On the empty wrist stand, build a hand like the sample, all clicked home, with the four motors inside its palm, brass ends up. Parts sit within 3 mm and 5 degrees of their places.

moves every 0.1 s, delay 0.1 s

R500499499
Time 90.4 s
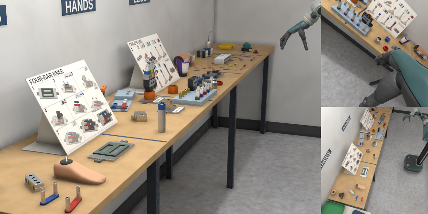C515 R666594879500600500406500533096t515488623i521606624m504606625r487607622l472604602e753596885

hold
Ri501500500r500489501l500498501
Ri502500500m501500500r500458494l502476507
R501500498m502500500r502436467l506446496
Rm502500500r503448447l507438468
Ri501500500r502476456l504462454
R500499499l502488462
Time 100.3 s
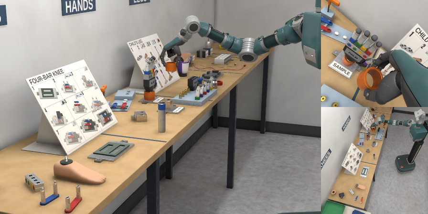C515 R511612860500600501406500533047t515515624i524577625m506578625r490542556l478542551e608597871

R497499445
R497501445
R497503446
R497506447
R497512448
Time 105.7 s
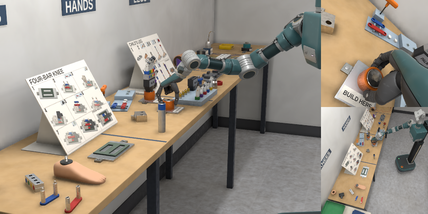C515 R507645814501600499406502533053t516512624i524580625m506580625r490542556l478542551e602613846

R502480503t500493500i500508500m500508500r500499504
R508481518r500498507l501498506
R516484535500501500500t500505500i500496500m500496500r500498508l501498507e513495531
R521487546t500510500i500489500m500489500
R522490549t500504500i500498500m500499500r500500503
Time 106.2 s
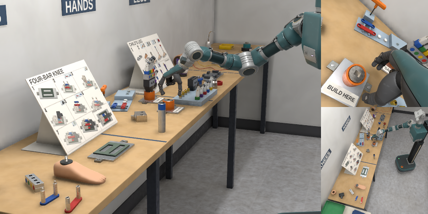C515 R513636827501600499406501534057t516511625i524583625m506583626r490540565l479539559e607610857

R522491549500501500500t500509499i500496500m500497499r500500499l500500499
R522491549t499502500i500497500m500496500r501500500l501500500
R522492549500501500500t499503500m500495500
R522492549i500499500m501500500r500500501l500500501
R522492549500501500500t500508499i500497499m500498499r500500499l500500499
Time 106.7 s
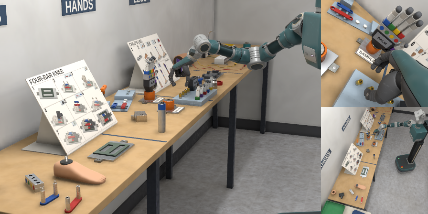C515 R524632854501600499406501535047t515516624i524578625m506578625r491540566l479539560e622606876

R522491550t500501500i500499500m500498500r499500500l499500500
R522492549501501500500t501504500i500497500m500496500l500500499e531478529
R521492548t500497500i500500501m500499500r500500501l500500501
R519493544500501501500t500498500
R517494538i500501500m500501500
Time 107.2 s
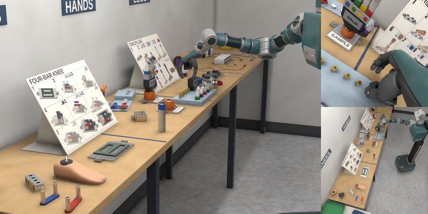C515 R534628878500600500407500536042t515519624i524576626m506575625r490540566l478539559e635597888

R514495530500501500500
R511495523
R506497512
R503498503
hold
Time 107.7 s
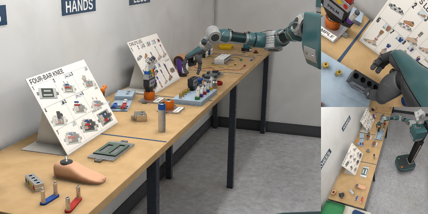C515 R540626890500600500407500537044t515518624i524576625m506576625r490540566l478539560e644589894

hold
hold
R501500499
R501501499
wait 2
R502499499
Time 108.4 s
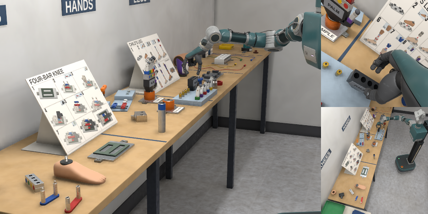C515 R540627890500600500407500537044t515518624i524576625m506576625r490540566l478539560e644589894

hold
R501500499
R501510499
R502519499t500503500i500497500m500498500
R503522499t500508500i500492500m500492500
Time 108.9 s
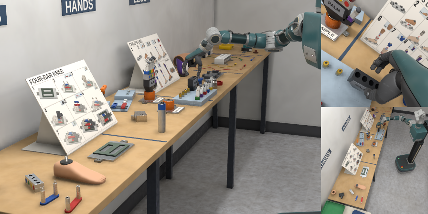C515 R540631890500600500407500537043t515518624i524576625m506576625r490540566l478539560e645590894

R502517499t500512500i500488500m500488500
R501509498t500511500i500489500m500489500
Rt501507499i499496499m500497499r500500499l500500499
R501500499t502518494i499493497m500494497r500500497l501500497
Rt503530488i498487495m499488494
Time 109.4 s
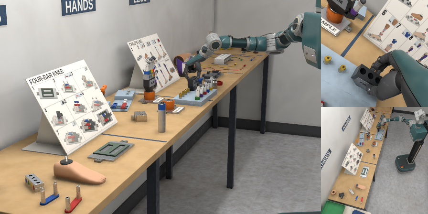C515 R540636890500600500407500537025t515527625i524566625m506567625r490540566l478539559e646592893

Rt503530488i498485495m499486494r500500497l501501497
Rt503530488i498483495m499485494r500500497l501500497
R501497499r500500497
R501487500r500500497l500500498
R500475497r500500497l500500498
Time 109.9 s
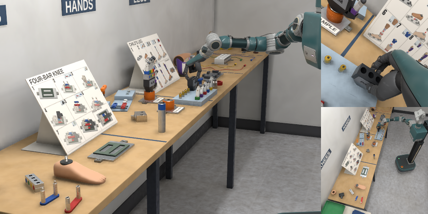C515 R540636890500600500407500537022t515529624i524566625m506566625r490540561l479539555e646592893

R495467485
R489468470r500501497l500501498
R482476457
R479486450
R479493447
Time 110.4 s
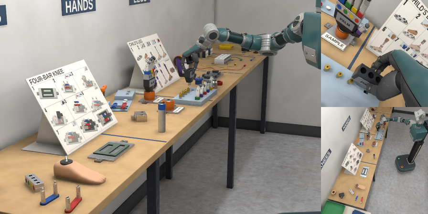C515 R534622877500600500407500537022t515529624i524566625m506566625r491541557l479540552e637593890

R480497448501499499500r499501499l500501499
R479500448
R479501447
R479501447r500502499
R480501447
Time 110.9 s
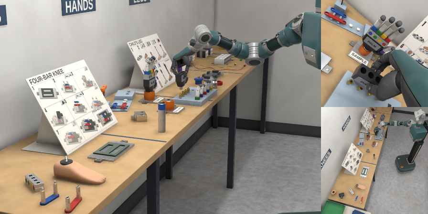C515 R521622846501600500407501537022t515529624i524566625m506566625r490542556l478541551e614603871

R480501448
R480501449499499500500
R482501453
R484501459
R488501467
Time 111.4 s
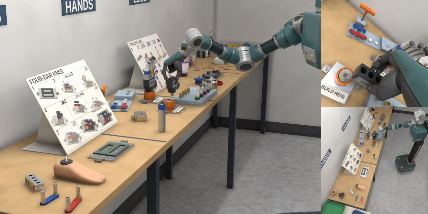C515 R511623823502600499407502536022t515529624i524566625m506566625r490543556l478541551e601605856

R491500475e488495483
R496499487
R499499495500500501500
hold
hold
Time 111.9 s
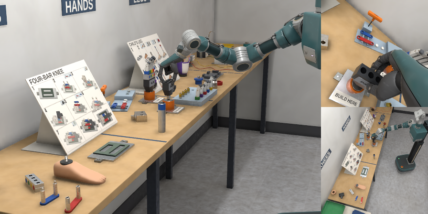C515 R507624814501600499407501536022t515529624i524566625m506566625r490543556l478541551e596604848

hold
R502500500
R502501500
R501502500500501501500
R501502499
R501503499
R501504499
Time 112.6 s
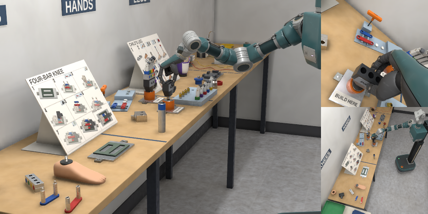C515 R507625814500600499407501537022t515529624i524566625m506566625r490543556l478541551e597605848

R501505499
R501504499
R501504499
R502504499
R502504499
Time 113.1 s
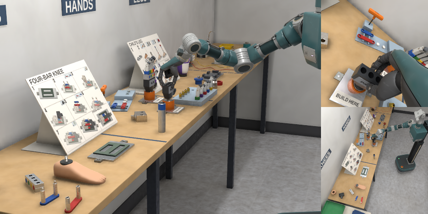C515 R507628814500600499407501537022t515529624i524566625m506566625r490543556l478541551e598606848

R501504500
R501504500
R501504499
hold
R501499499
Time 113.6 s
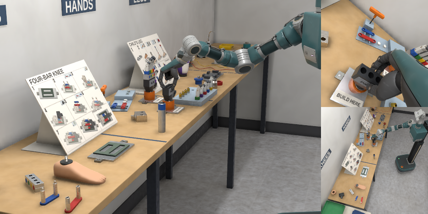C515 R508630814500600499407500537022t515529624i524566625m506566624r490543556l478541551e598606848

R501499499500500500500
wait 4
R501500500t502525491i498487496m500488496
R501501500t501510498i499495499m500495499
Rt500499500i500501500m500501500
R501498499t500499500i500501500
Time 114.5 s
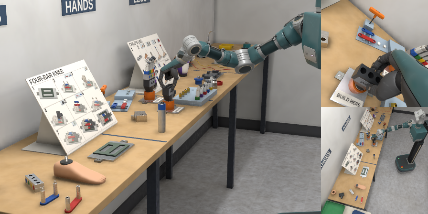C515 R508630814500600499407500537024t515527624i524566625m506567625r490543556l478541551e598607848

R501488499t500499500i500502500m500502500
R501479499t500499500i500502500m500502500
R501482499t500495500i500504500m500504500r500499501l500500501
R501492499r500498504l500500503
Rm500502500l500499503
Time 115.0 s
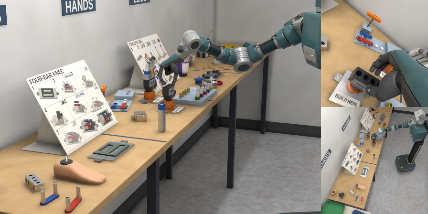C515 R508624814500600499407500537032t515524624i524570625m506570625r490542556l478541551e597604848

Rt500504500i500497500m500497500r500498509l501498508
Rt500506500i500495500m500496500
Ri500495500m500496500
Rt500505500i500495500m500496500
Rt500504500i500495500m500496500
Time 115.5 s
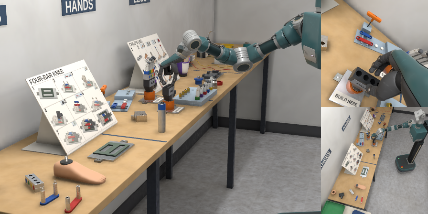C515 R507624814500600499407500537024t515528624i524566625m506567625r490540566l479539560e597604848

Rt500504500i500495500m500496500
Rt500504500i500495500m500496500
Rt500504500i500495500m500496500
Rt500504500i500495500m500496500
Rt500504500i500496500m500495500
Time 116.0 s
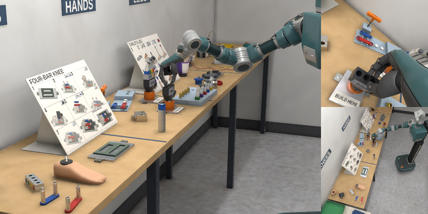C515 R507624814500600499407500537011t515534624i524558626m506561625r490540566l479539560e597604848

Rt500504500m500495500
Rt501507498i499496499m500497499r500500499l500500499
Rt500501500i500499500m500499500r500501500
R501504499
R501508499t499498501m500500501r500500501
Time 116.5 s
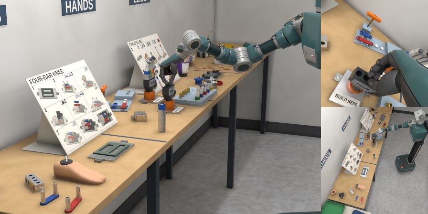C515 R507624814500600499407500537002t515539624i524555625m506556625r490540566l479539559e597604848

R502511499i500501500l500500501
R502516499i500502500
R502520499
R501524500m500499500
R501525500t500498501
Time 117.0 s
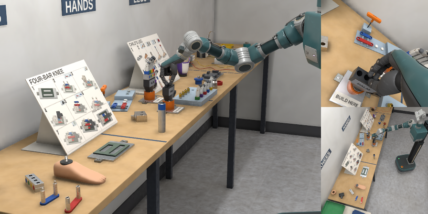C515 R508625814498600499407499537001t515539624i523556625m506556625r490540566l478539560e597605848

hold
Rt500497501
hold
R501522500t500493502i501504501m500504500
R501513500t500490502i501508501m500507500
R501502500i501507501m500505500
R501494500t500483502i500513501m500510501
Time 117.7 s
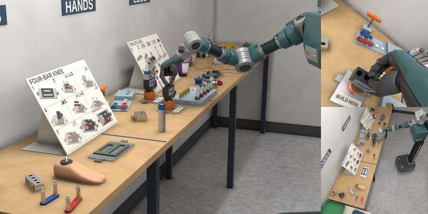C515 R508625814499600498407500537003t515539623i524556625m506558624r490540566l478539560e597605848

R503488501t500483502i500512501
R510487513t500492500i500505500m500504500
R517493529t500502499i500499500
R520502541501500499500t500505499i500496500m500499500e521501533
R521507544t500505499e525500535
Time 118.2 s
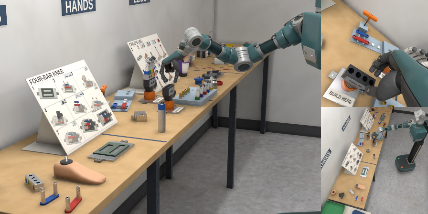C515 R510621820500600499407500537029t515523625i524568626m506566625r490540566l478539560e599605853

R521512543501501499500
R520517539501501499500
R516522532
R512526523
R507526513
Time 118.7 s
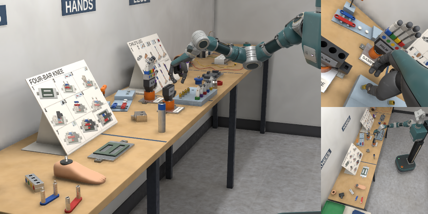C515 R521629842501600501407501537022t515528624i524565626m506566625r490540566l478539560e614606869

R504522505
R502512500
hold
R501499499
hold
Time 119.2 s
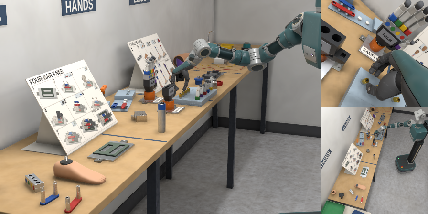C515 R522638846502600501407501537022t515528624i524565626m506566625r490540567l478539560e618608871

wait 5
R501506499
R502513498499501501500t500502500i500496500m500497500
R502515498t500504500i500493500m500495500
R502511499500500501500m500495500
R501506500t500504500i500493499m500495500
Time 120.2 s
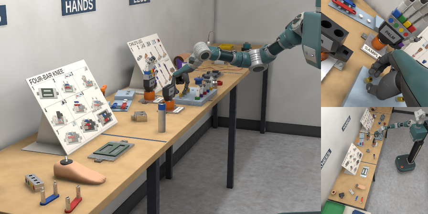C515 R523643846501600500408501538016t515531624i524561626m506562625r490540567l478539560e620610870

R501502499t499504500i500493499m500495500
Rt499504500i500494500m500495500
Rt500499500i499500500m500495500
Rt500502499i499499499m500499499
Rt501507498i499497498m500498498r500500499l501500499
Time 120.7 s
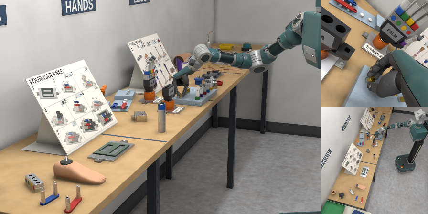C515 R523644846501600500407500538008t515533625i524555626m506557626r490540566l478539560e620611870

Rt501513497i499494498m500497498r500500497l501500497
Rt501510497
R501497500r500500497l501500497
R501487500t501508498r500500497l501500497
R500474499r500500497
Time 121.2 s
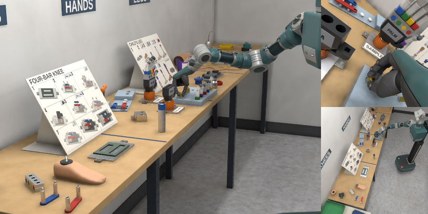C515 R523644846501600500407501538006t515535624i524555625m506557625r490540564l479539557e620611870

R499461496m499495498r500500497l500500498
R498453492t501509497r500500497l500500498e483484500
R494452483
R489456474500499500500m500496498r500501497l500501498
R484466463
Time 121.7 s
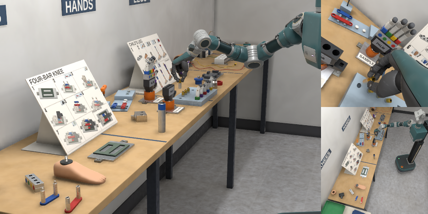C515 R521622841500600500407500538005t515535624i524554625m506557625r491540559l479539553e610603868

R482476456
R480485452
R480491452500499501500r499501499l500501499
R482496456
R485499463
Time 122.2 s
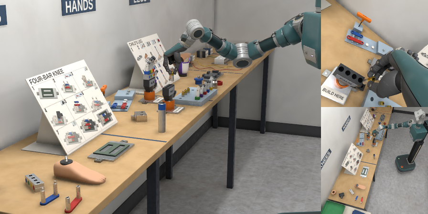C515 R510613818500600500407500536006t515535624i524554625m506557625r490541557l479541552e594600849

R489504472r500502499
R493507479
R497506489
hold
R501500499
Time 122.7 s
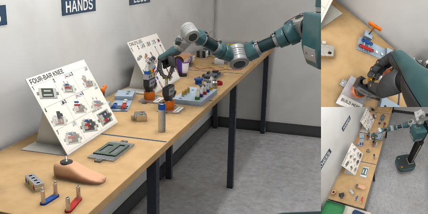C515 R505615807500600500407500536006t515535624i524554625m506557625r490543556l478541551e591599841

hold
hold
hold
R501500498501500501500
R501502497
R502503497501500501500
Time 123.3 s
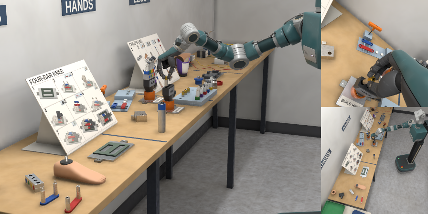C515 R505615806499600501407499536006t515535624i524554625m506557625r490543556l478541551e591600841

R502502498
R501501499501500500500
R501501499
R501503499
R501504499
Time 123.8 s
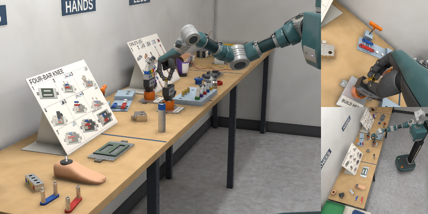C515 R505617806499600502407499536006t515535624i524554625m506557625r490543556l478541551e591601841

R501504499
R501504499
R501505499t500508498m500495498
R501505499
R502505499
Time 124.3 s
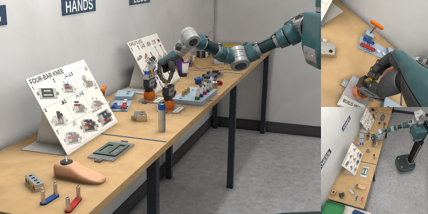C515 R505620806499600502407499536006t514535624i524554625m506557625r490543556l478541551e592602841

R502504499
R501504499
R501505499e500499502
R501505499
R501504500
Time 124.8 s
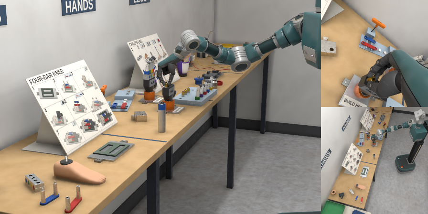C515 R505623806499600502407499536006t514535624i524554625m506556625r490543556l478541551e593602841

R501504499
R501503499
hold
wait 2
R501500499t500504499i500498499m500498499
Rt499500500i500499500m500499500
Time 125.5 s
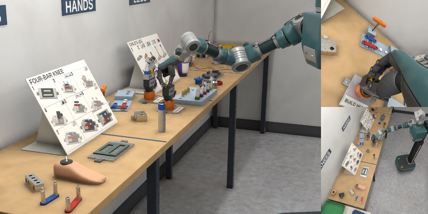C515 R505624806499600502407499536006t514535624i524554625m506557625r490543556l478541551e593603842

Rt500499500i500501500m500501500
R501498499
R501490499i500502500m500501500
R502483502t500499500i500502500m500502500
R508483513t501493500i500511500m500508500r500499502l500499502
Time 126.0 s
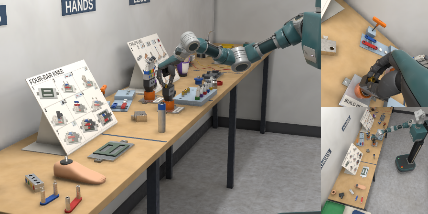C515 R504623806499600502407499536009t514533624i524555625m506558626r490543556l478541551e593602842

R514488527i500509500r500497503l501497503
R518496539t501496500m500505500r500498506l500498505
R520501544t501500500r500499504l500499503
R521505544499501500500t500502500r500500503l500500502
R521506544t500501500r500500502l501500502
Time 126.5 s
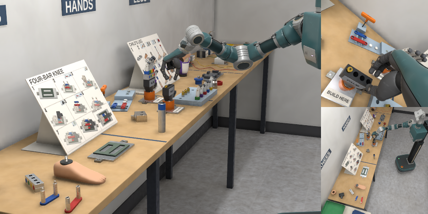C515 R512619824499600502407498537023t515527624i524565625m506565626r490540561l478539556e602604858

R521509543r500500502e528500535
R521511543500500499500r500500502
R519515541r500500502l500500502
R518519537500501499500r500500502
R514524529r500500502
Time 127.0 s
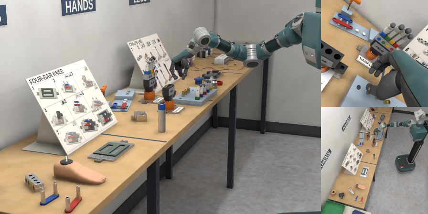C515 R522624845499600501407499537022t515528624i524565625m506565626r490540564l479539558e615604872

R511525521l500500501
R507524512
R504520505
R501512501
R501504499
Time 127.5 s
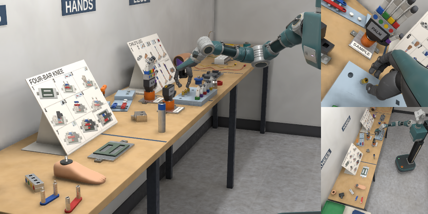C515 R527638855500600501407500538022t515528624i524565625m506565626r490540566l478539560e625606878

hold
hold
hold
R501505499499500500500
R501512498t500503500i500497500m500497500
R501513498499500500500t500505500i500495500m500495500
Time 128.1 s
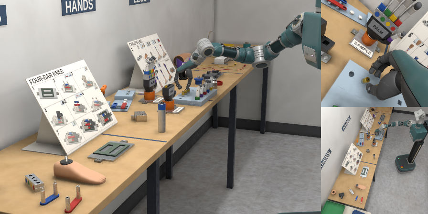C515 R527640855500600500407500538022t515528624i524565625m506565626r490540566l478539560e626607877

R500510499t500505500m500495500
R501505499t500505500i500495500m500494500
Rt500505500i500495500m500494500
R501499499t500505500i500495500m500494500
Rt500501500i499498500m500499500
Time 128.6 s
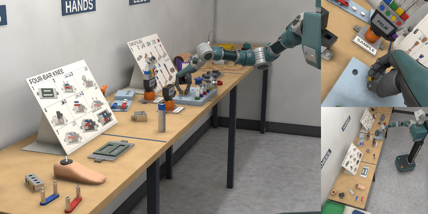C515 R527644855500600499407500538009t515534625i524558626m506558626r490540566l478539560e626608877

Rt500505498i499498499m500498498
Rt501511496i498496498m500496497r500500497l501501498
Rt501514495i499494497m500494497
Rt501512496l501501497
R501497499t501512496i499493497m500494497r500500497
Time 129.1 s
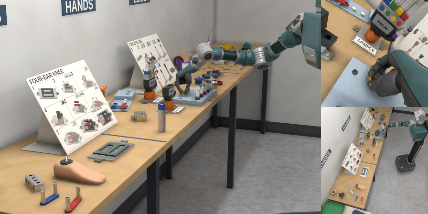C515 R527644855500600499407500538006t515537624i524557625m506557625r490540563l479540558e626608877

R501487499i498493498l500500498
R500475499r500500497l500500498
R498464493
R495459486r500500497l500501498
R490460476
